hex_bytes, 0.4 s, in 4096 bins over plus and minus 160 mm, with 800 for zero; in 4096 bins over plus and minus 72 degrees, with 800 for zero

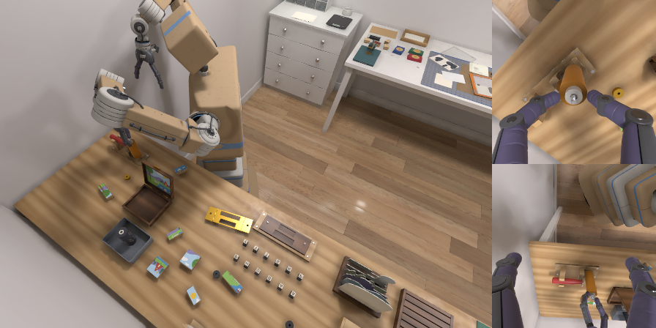R -434 701 969, -9 98 -18, 88 0 -48, 126, tips 0 -74 146, 0 74 147. L -494 815 702, 0 100 0, 33 0 -94, 33, tips 0 24 146, 0 -25 146. Base. Camera 945, 2 81 58, 100 -3 0

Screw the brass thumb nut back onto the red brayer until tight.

8008008008008008000008008008008008008007EE82D6FA7FE8037A1B428008228008007F0801800800800
